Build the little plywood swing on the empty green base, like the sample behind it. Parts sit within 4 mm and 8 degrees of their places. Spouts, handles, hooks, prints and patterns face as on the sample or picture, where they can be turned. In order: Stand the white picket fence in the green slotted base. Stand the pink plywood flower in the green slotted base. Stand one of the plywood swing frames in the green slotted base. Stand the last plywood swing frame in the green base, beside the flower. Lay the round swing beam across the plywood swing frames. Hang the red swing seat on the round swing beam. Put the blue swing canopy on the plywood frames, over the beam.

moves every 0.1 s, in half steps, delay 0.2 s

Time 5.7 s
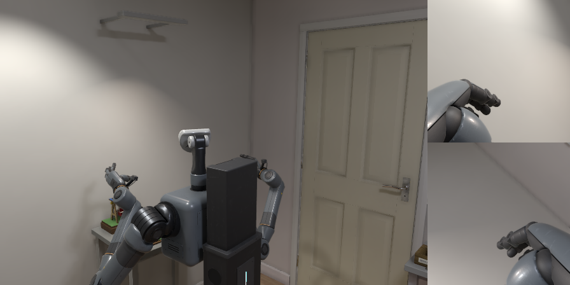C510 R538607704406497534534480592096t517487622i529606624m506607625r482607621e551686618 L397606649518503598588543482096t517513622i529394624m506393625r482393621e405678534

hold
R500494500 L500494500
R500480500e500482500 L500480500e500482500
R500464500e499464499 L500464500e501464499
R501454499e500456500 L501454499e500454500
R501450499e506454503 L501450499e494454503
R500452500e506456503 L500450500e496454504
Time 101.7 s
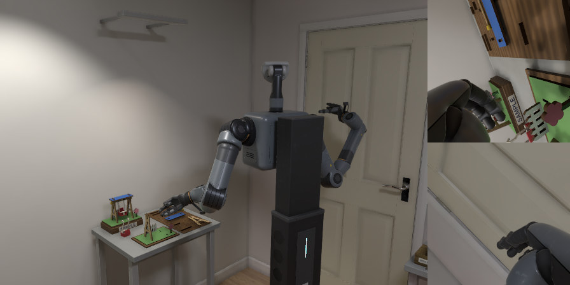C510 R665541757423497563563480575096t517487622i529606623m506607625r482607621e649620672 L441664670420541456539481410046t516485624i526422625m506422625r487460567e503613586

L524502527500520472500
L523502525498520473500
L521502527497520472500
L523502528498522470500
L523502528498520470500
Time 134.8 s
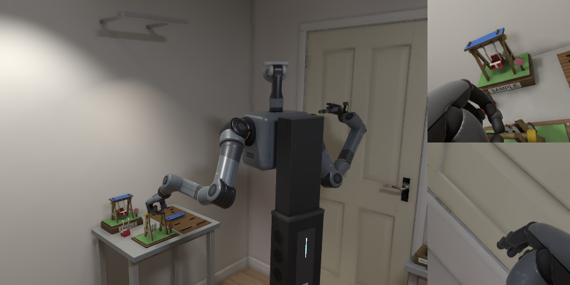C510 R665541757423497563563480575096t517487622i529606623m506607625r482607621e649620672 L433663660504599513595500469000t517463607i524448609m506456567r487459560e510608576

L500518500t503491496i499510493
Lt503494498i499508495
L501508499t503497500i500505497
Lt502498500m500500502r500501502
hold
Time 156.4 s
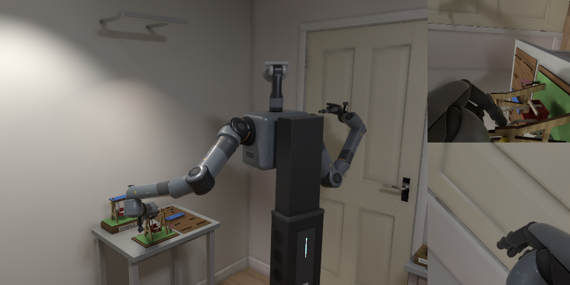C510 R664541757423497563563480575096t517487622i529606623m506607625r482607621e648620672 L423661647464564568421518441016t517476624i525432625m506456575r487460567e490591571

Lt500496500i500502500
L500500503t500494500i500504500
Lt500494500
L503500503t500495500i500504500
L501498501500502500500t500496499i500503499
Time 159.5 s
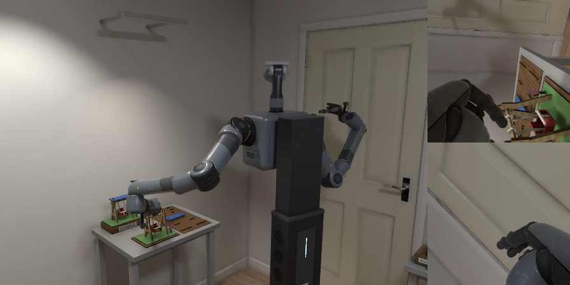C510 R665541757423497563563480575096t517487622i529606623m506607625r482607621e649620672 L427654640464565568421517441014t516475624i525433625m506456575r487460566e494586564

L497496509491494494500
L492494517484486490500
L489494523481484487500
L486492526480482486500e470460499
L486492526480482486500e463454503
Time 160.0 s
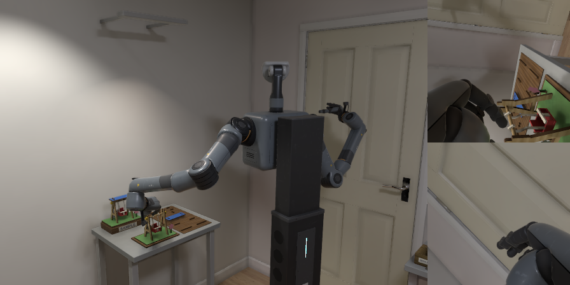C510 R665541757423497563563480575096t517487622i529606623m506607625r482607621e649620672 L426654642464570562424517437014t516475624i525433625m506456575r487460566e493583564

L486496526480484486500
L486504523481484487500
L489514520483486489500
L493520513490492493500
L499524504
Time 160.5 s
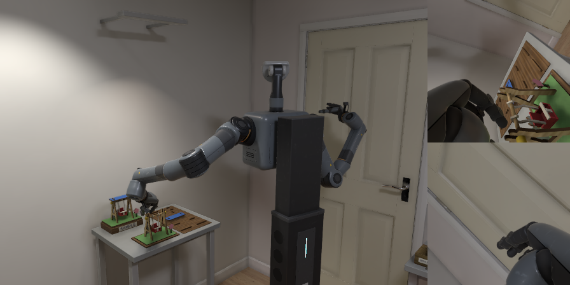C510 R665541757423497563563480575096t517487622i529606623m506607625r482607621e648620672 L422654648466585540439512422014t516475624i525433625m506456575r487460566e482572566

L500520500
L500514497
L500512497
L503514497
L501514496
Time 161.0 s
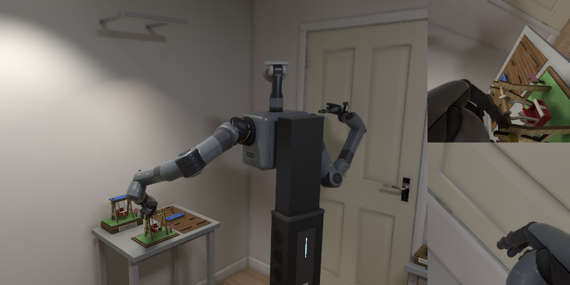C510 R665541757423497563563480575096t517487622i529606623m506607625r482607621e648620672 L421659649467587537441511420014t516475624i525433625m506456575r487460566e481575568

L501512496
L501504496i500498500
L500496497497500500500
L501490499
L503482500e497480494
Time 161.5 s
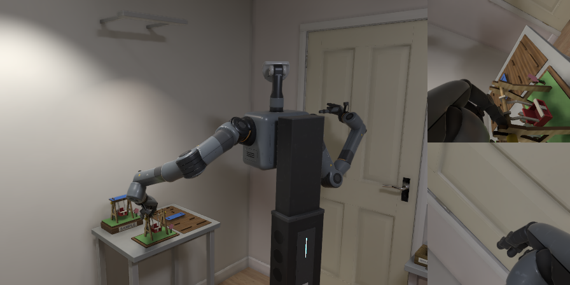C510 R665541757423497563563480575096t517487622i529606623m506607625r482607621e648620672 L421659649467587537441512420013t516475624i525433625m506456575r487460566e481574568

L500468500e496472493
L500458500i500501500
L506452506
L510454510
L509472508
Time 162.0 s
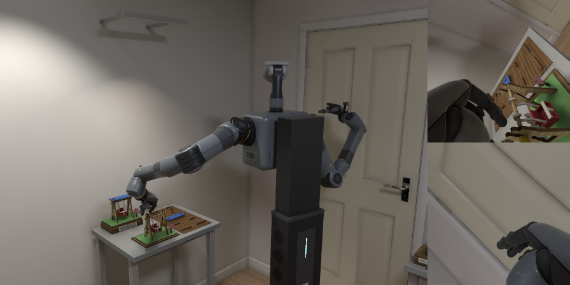C510 R665541757423497563563480575096t517487622i529606623m506607625r482607621e649620672 L421651649466587536441511420014t516475624i525432625m506456575r487460566e481568565

L503490503
hold
hold
hold
hold
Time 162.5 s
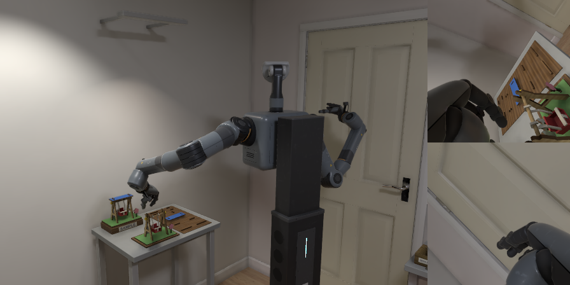C510 R665541757423497563563480575096t517487622i529606623m506607625r482607621e649620672 L423646651466587536441511420014t516475624i525433625m506456575r487460566e482566564

Lt500502500i500498501m500500501
Lt500509501i501488502m500499511
Lt500522501i502479502m500485534
Lt501530500i503468499m500463546
Lt501528498i503472497m500442537
Lt500519497m500455517
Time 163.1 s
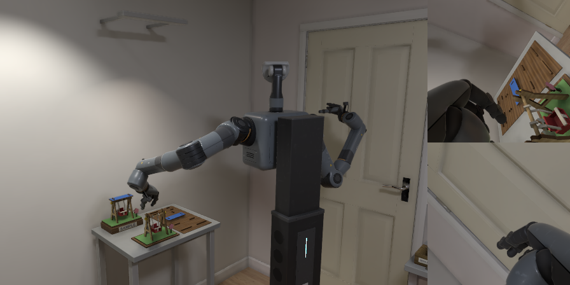C510 R665541757423497563563480575096t517487622i529606623m506607625r482607621e649620672 L423646651466587536441511420037t516488625i527417627m506451598r487460566e482566564

Lm500473502
Lm500488499
hold
Lm500496500
hold
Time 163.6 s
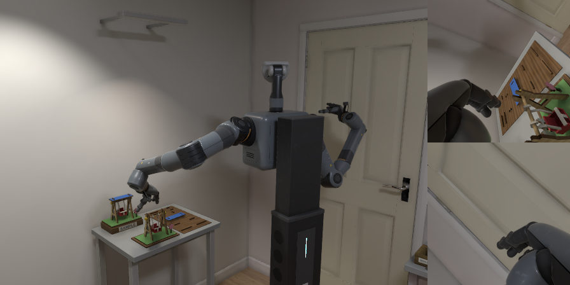C510 R665541757423497563563480575096t517487622i529606623m506607625r482607621e649620672 L423646651466587537441511420096t517512622i529396624m506397625r487460566e482566564

hold
Le516528496
Le524548496
Le527552498
L501500504499496499500t500491502i500503501m500504500e524548501
L509504523500486494500t500485502i499509501m500509500e517534503
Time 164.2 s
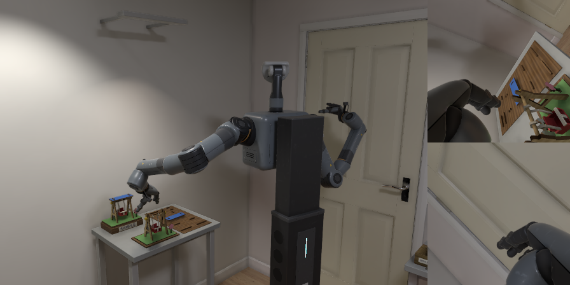C510 R665541757423497563563480575096t517487622i529606623m506607625r482607621e649620672 L423646651467587537441511420096t517512622i529396624m506393625r487460566e486574564

L515506539500478492500t500484501i499511500m500512500e501506501
L519508549497472489500t500488500i499510500m500512500e490488502
L520510554497468489500t500492500i499509499m500512500e479476504
L520510556498466487500t500495500i500504500m500510500e468466510
L520512554498466487500i500504500m500505500e461462517
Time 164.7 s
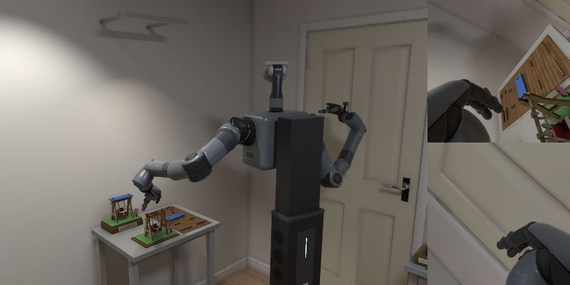C510 R665541757423497563563480575096t517487622i529606623m506607625r482607621e649620672 L425648658467589530454513412073t517496624i528407625m506405625r487460566e486577564

L520512554498468487500t500497500i501500500m500499500e466480520
L522512555500468489500t500493500i500503500m500501500r500500499e495534517
L520514556501468487500t500500499m500502500r500500501e528594517
L520516556501466487500t500497500m500504500r500501500e546620528
L520518554498466487500t500504500i500502500m500502500r500500501e548616542
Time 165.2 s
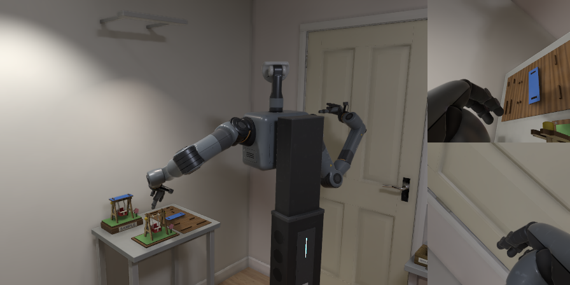C510 R664541757423497563563480575096t517487622i529606623m506607625r482607621e649620672 L431651674471594518488515402058t517488624i527413625m506413625r487460566e481580570

L519518555498466487500i500501500
L519520555498466487500
L519522555498466487500t500501500
L519522555498468490500
L519522555498468490500
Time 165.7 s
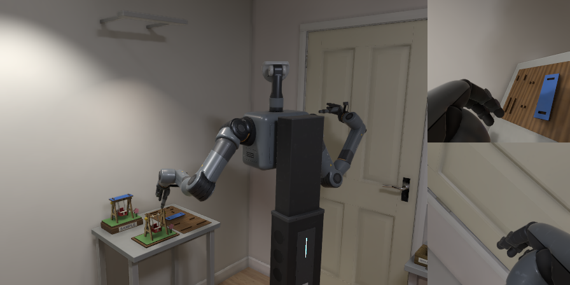C510 R664541757423497563563480575096t517487622i529606624m506607625r482607621e648620672 L437657689479597509522513403058t517491624i527416625m506416625r487460567e493607584

L519524555498468487500
L519526555498468487500
L519528555498468487500
L519530552498468487500
L520534554498468487500
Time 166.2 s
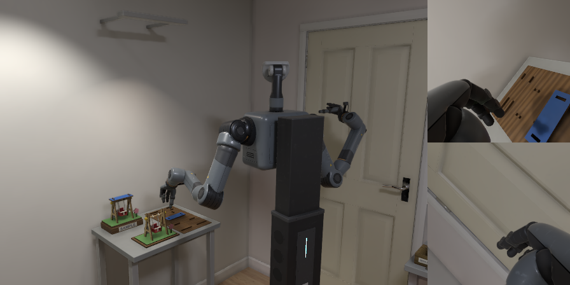C510 R665541757423497563563480575096t517487622i529606623m506607625r482607621e648620672 L443663704489599502551508414058t517491624i527416625m506416625r487460567e502620605

L519538549500470489500
L515542537499478493500
L507542521499488496500
L503524508
L500506500500498500500
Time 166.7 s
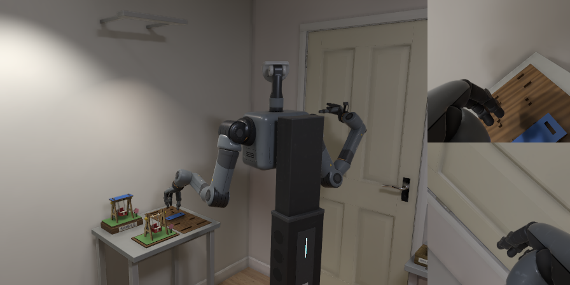C510 R665541757423497563563480575096t517487622i529606623m506607625r482607621e648620672 L447673716498600499571501429058t517491624i527416625m506416625r487460567e507624619

hold
hold
L503526503
L506550503501502499500
L504552501
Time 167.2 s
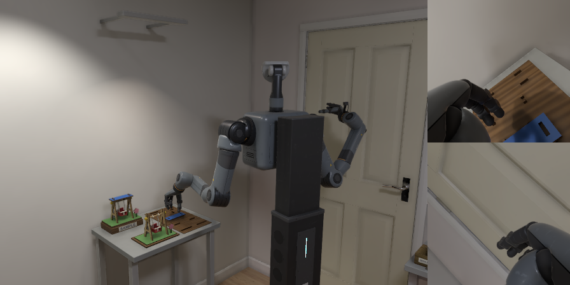C510 R665541757423497563563480575096t517487622i529606623m506607625r482607621e648620672 L448676716499600499573500431058t517491624i527416625m506416625r487460567e508625621

L503540500
L500522500
L500506500
hold
hold
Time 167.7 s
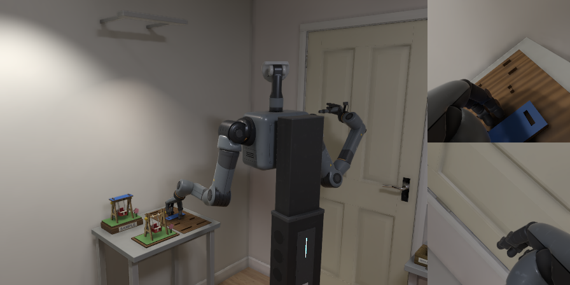C510 R665541757423497563563480575096t517487622i529606623m506607625r482607621e648620672 L448687717500600500572500431058t517491624i527416625m506416625r487460567e509625623

Lt500497500i500503500m500503500
Lt500495500i500505500m500505500
Lm500505500
Lt500496500i500505500m500505500
Lt500496500i500505500m500505500
Lt500496500i500505500m500505500
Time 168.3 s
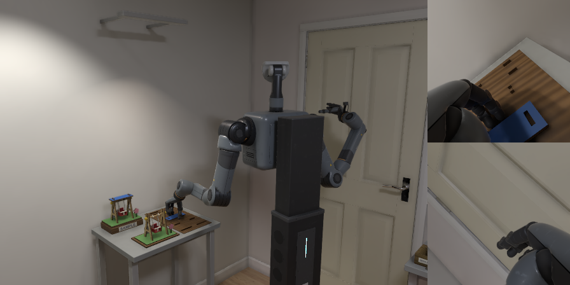C510 R665541757423497563563480575096t517487622i529606623m506607625r482607621e648620672 L448686717500600500572500431049t517486624i527421625m506421625r487460567e509625623

Lt500496500i500505500m500505500
Lt500496500i499505500m500505500
Lt500496500i499505500m500505500
Lt500501500i499506500m500501500
Lt500491498i500504499m500504498r500500499
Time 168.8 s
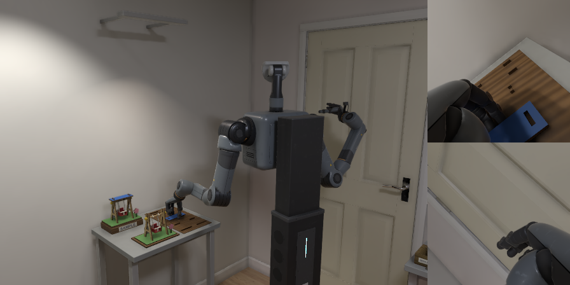C510 R665541757423497563563480575096t517487622i529606624m506607625r482607621e648620672 L448686717500600500572500431038t517482624i526427625m506427625r487460567e509625623

Lt501480496i499508498m500508497r500500497
Lt503471493i499511497m500512496
Lt503473493r500500497
Lt503473493i499513497m500513496r500500497
Li499514497m500514496r500500497
Lr500500497
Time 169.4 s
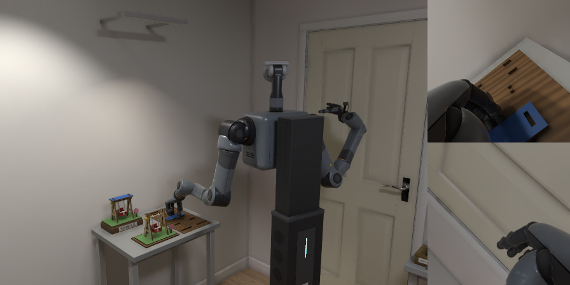C510 R665541757423497563563480575096t517487622i529606623m506607625r482607621e648620672 L448686717500600500572500431035t516480623i526429625m506429624r487460564e509625623

hold
Lr500500497
hold
hold
Lr500499498
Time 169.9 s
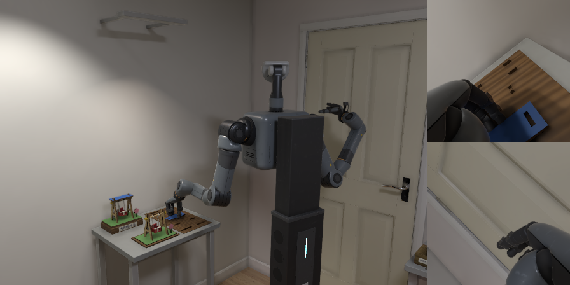C510 R665541757423497563563480575096t517487622i529606623m506607625r482607621e648620672 L448686717500600500572500431035t516480623i526429625m506429625r487460559e509625623

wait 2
L500480500r500498499
L499460496
L494442477501500499500
L487432459503500497500
L481428445506502494500
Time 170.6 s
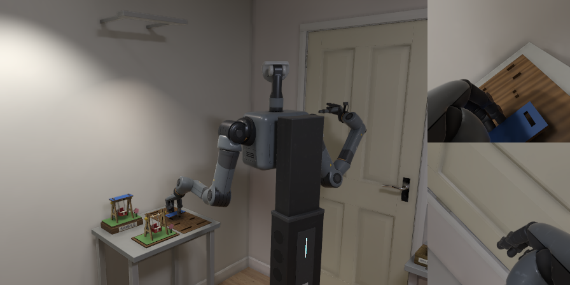C510 R665541757423497563563480575096t517487622i529606624m506607625r482607621e648620672 L448681716500600500572500431035t516480623i526429625m506429625r486457556e509625622

L478430434506502494500
L475434428506502494500
L474438427507502493500
L474442424507502493500
L474446418507502493500
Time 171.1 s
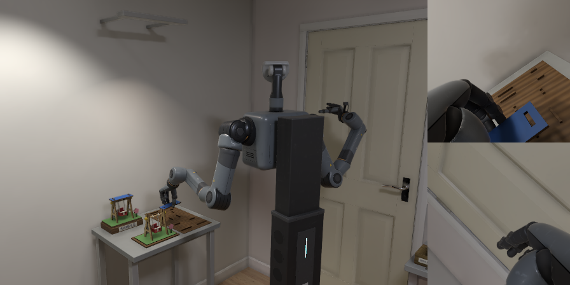C510 R664541757423497563563480575096t517487622i529606623m506607625r482607621e648620672 L443662700504600506571501430035t516480623i526429625m506429625r486457556e507623607

L472452414508502491500
L471458413508502491500
L469466411507502493500
L469476411506502491500
L471486413507500490500
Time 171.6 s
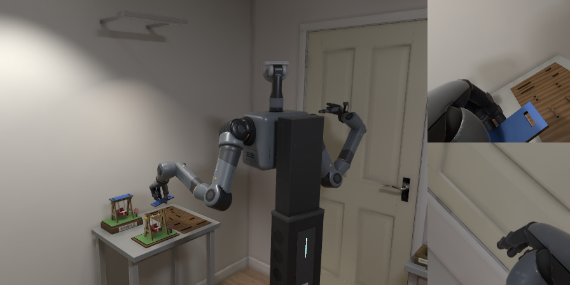C510 R665541757423497563563480575096t517487622i529606623m506607625r482607621e648620672 L435648674512598514570501428035t516480623i526429625m506429625r486457556e507614587

L474498424507500493500
L483518449504500496500
L491530475503500497500
L497522492
hold
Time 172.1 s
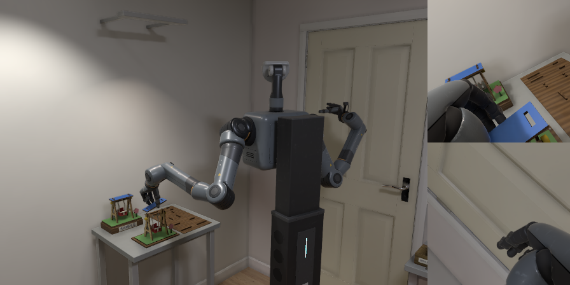C510 R665541757423497563563480575096t517487622i529606623m506607625r482607621e648620672 L430648658518597519570501428035t516480623i526429625m506429625r486457556e509609579

hold
hold
L501504499
L499510499
L499512499
L500508500500502500500
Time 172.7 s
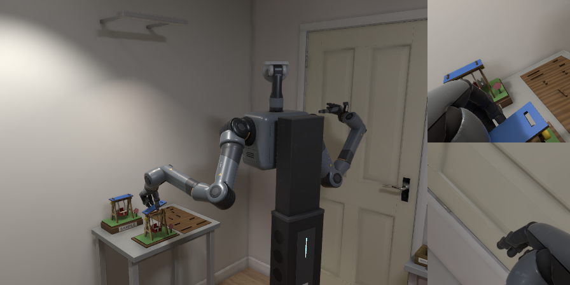C510 R665541757423497563563480575096t517487622i529606623m506607625r482607621e648620672 L430650657518597519570501428035t516480623i526429625m506429625r486457556e510610579

L503504503t504473493
hold
L503500503
L503502503499500501500
L504506504492500509500
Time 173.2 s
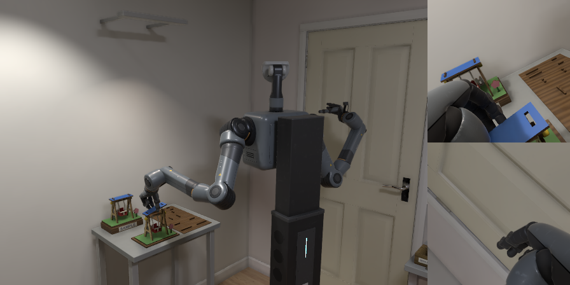C510 R665541757423497563563480575096t517487622i529606623m506607625r482607621e648620672 L430652658518597519569501428035t517481624i526429625m506429625r486457556e510610579

L504508504485500516500
L503510503480500520500
L503510503482500519500
L501504501489500511500
hold
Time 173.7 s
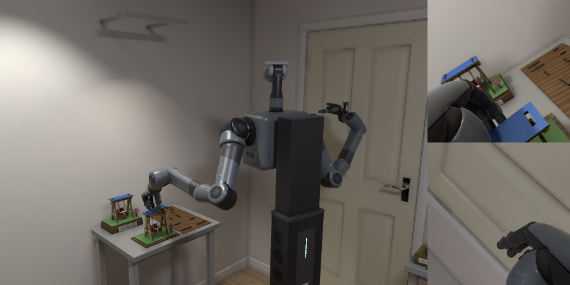C510 R665541757423497563563480575096t517487622i529606623m506607625r482607621e648620672 L430654658506600507569501427035t517481624i526429625m506429625r486457556e512611580

hold
L497494497508502491500
L494488494517504483500
L493488493521504479500
L491490492521502479500
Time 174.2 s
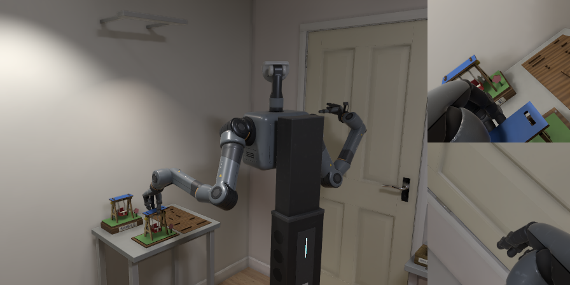C510 R665541757423497563563480575096t517487622i529606623m506607625r482607621e648620672 L430654658506600506568501427035t518481624i526429625m506429625r486457556e511611579

L491494494514500486500
L496500499507500493500
L501504501
L503502503
L504500504
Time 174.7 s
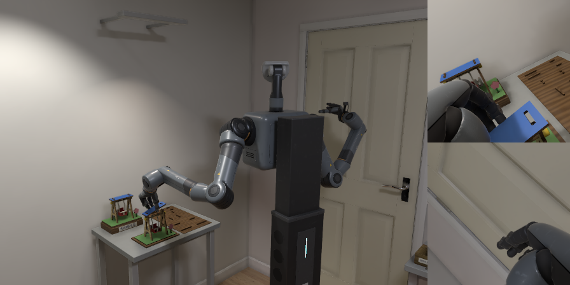C510 R664541757423497563563480575096t517487622i529606623m506607625r482607621e648620672 L429652657520596520567501426035t518481624i526429625m506430625r486457556e508609578

L504502504499500501500
L506506503492500509500t501473493m500512496
L504510501483500517500
L503510503483500520500
L501508504485500519500
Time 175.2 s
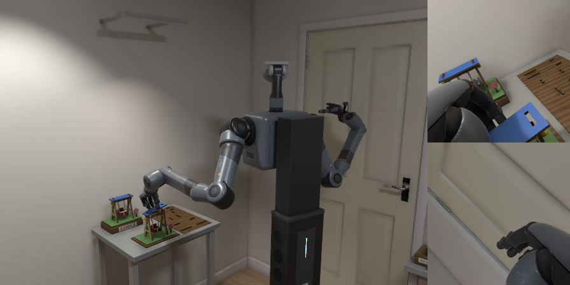C510 R664541757423497563563480575096t517487622i529606623m506607625r482607621e648620672 L430653658516597516567501426035t517481624i526429625m506429625r486457556e510609578

L500506503490500510500
hold
L500500500500500500500
L500500500
hold
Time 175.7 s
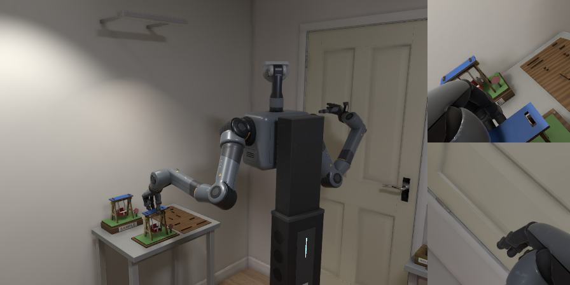C510 R665541757423497563563480575096t517487622i529606623m506607625r482607621e648620672 L430655658506600507567501426035t517481624i526429625m506430625r486457556e511610579

L500502500497500503500
L500504500496500504500
L501506501496500504500
L501506501496500504500
hold
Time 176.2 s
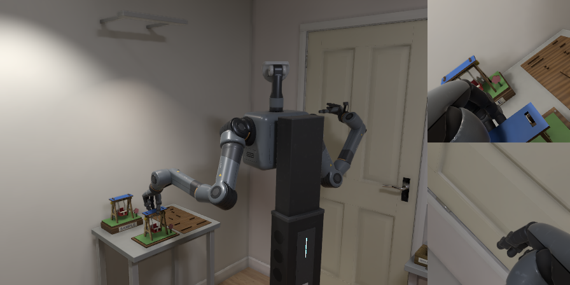C510 R665541757423497563563480575096t517487622i529606623m506607625r482607621e648620672 L430655658503600505567501426035t517481624i526429625m506429625r486457556e512610579

hold
hold
L501504501
L503510503501500499500
L501512501
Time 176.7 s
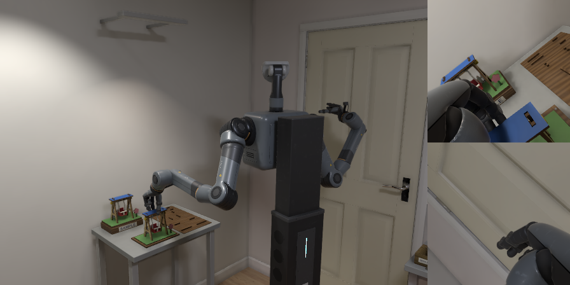C510 R665541757423497563563480575096t517487622i529606623m506607625r482607621e648620672 L430656658502600503567501426035t517481624i526429625m506429625r486457556e512611579

L500514500
hold
hold
hold
L503504500t502479495i499510497m500510497
L504500501t501493499i500503499m500503499
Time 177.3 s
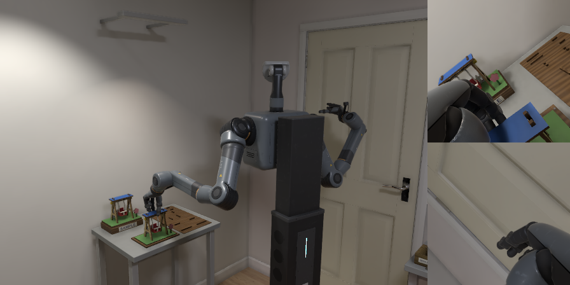C510 R665541757423497563563480575096t517487622i529606623m506607625r482607621e648620672 L430658658502600504567502426035t516481624i526429625m506429625r486457556e512611580

Lt500501500i500499500m500499500
L500500500t500501500i500499500m500499500
L500500500t500502500i500498500m500499500
L500498500t500502500i500498500m500498500
L500490500t500505500i501494500m500494500r500501502
L500480500t500507500i501492500m500491500r500501505
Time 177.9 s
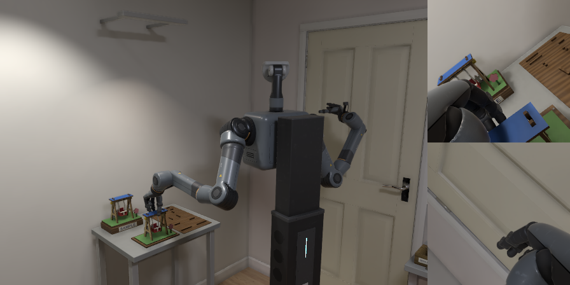C510 R665541757423497563563480575096t517487622i529606623m506607625r482607621e648620672 L431657659503600504567501426040t516483624i526427625m506427625r486457556e512611580

L500470500t500504500m500493500r500501505
L500466500r500501505
L500478500i500499500r500501505
Lr500501504
Lr500501504
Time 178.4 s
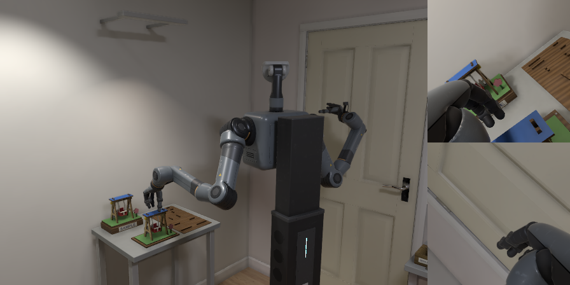C510 R665541757423497563563480575096t517487622i529606623m506607625r482607621e648620672 L431651659502600504567501426053t516489624i527418625m506418625r487459563e511610579

hold
L499500499
L497500486499500501500
L494500469496498501500
L492500453496498501500
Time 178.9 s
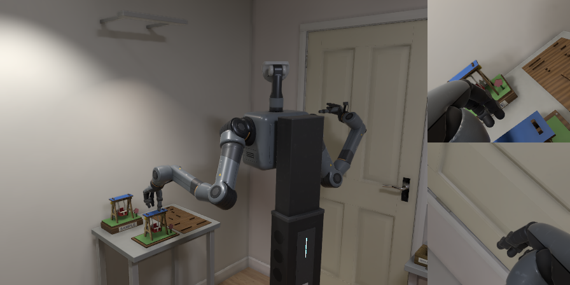C510 R665541757423497563563480575096t517487622i529606623m506607625r482607621e648620672 L430651657502600503567501426053t516488624i527418625m506418625r487460567e511609578

L492500445496498501500
L492504451497498503500
L495510465497498503500
L498516482
L500520494
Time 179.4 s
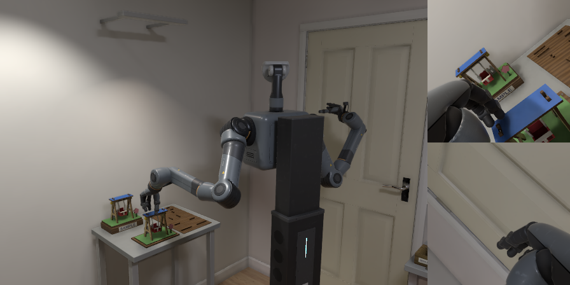C510 R665541757423497563563480575096t517487622i529606623m506607625r482607621e648620672 L429652645500600500569500427053t516488624i527418625m506418625r487460567e515606573

L499518499
L499514499
L501514499
L503518497
L501518496
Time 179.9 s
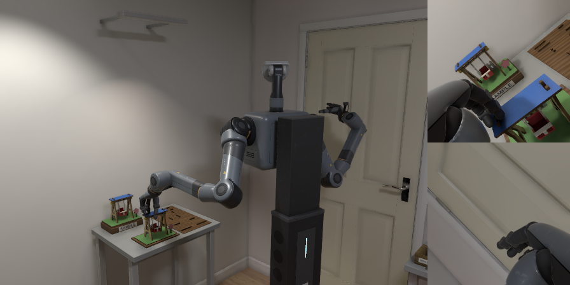C510 R665541757423497563563480575096t517487622i529606623m506607625r482607621e648620672 L428655644499600500569501427053t516488624i527419625m506418625r487460567e516606573

L500518497
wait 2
L501512499
L501506499
L501500501
L501494501
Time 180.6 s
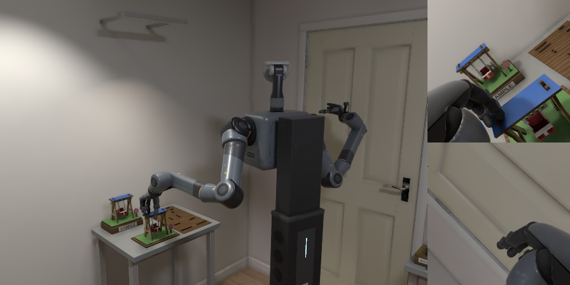C510 R665541757423497563563480575096t517487622i529606623m506607625r482607621e648620672 L428655644498600501569502428053t516488624i527418625m506418624r487460567e516606573

L501484501i500501500m500501500
L500474500
L500482500
L500494500
hold
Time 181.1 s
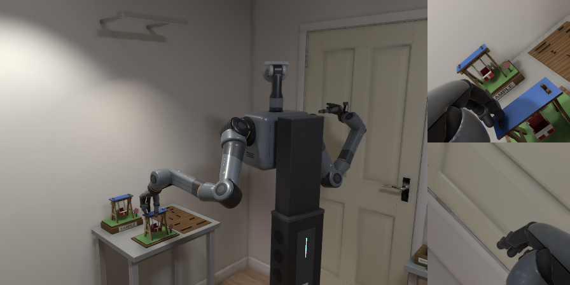C510 R665541757423497563563480575096t517487622i529606623m506607625r482607621e648620672 L429651644500600500569500428053t516488624i527419625m506419625r487460567e515605572

L500500500
L503500503
L516498515
L534498531
L550500546
L560500556
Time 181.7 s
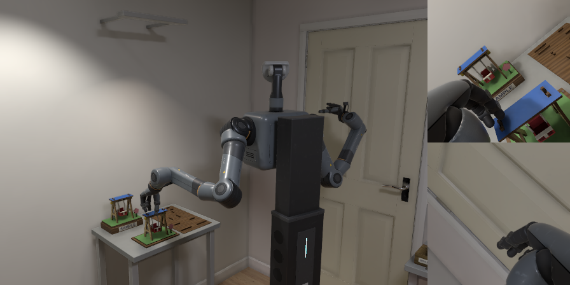C510 R664541757423497563563480575096t517487622i529606623m506607625r482607621e648620672 L431651647500600500569500428053t516488624i527419625m506419625r487460567e517606573

L559502555
L547504546
L527516527500502500500
L510526510
L500524500
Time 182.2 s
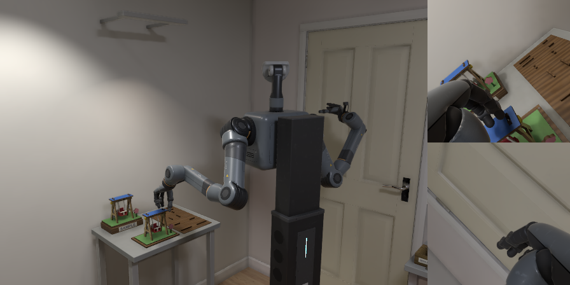C510 R665541757423497563563480575096t517487622i529606623m506607625r482607621e648620672 L445651660500600500569500427053t516488624i527419625m506419625r487460567e522610578

L497516500
L497514500m500499500
L497518500i500499500
hold
L497518497
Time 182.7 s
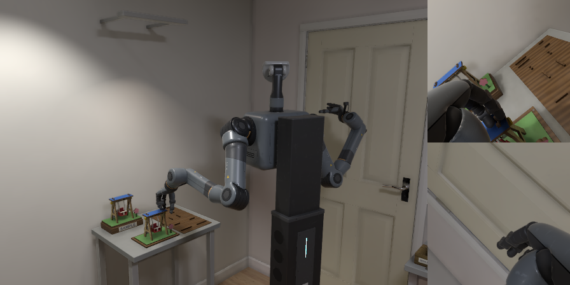C510 R665541757423497563563480575096t517487622i529606623m506607625r482607621e648620672 L445655661499600501568501427052t516488624i527420624m506420624r487460567e523611578

hold
L499516496i500497501m500497501
L500512497
L500506497i500497501m500496501
L500500497i500497500
L500494497i500497500m500497501
